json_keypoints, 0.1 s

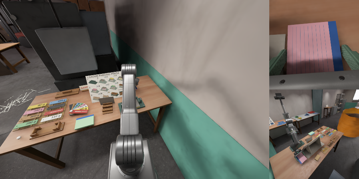R 856 -62 41, 62 15 -77, 22 -97 0, 109. Base. Camera -82 -9 763, 76 -7 -64, -10 -100 0
{"arm": {"points": [781.6, -79.3, 133.4, 841.5, 1.3, 41.2, 870.5, -124.6, 40.5]}, "base": [0.0, 0.0, 0.000]}

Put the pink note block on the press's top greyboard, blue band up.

{"arm": {"points": [781.4, -79.2, 133.3, 842.8, -4.6, 41.1, 869.0, -118.5, 40.6]}}
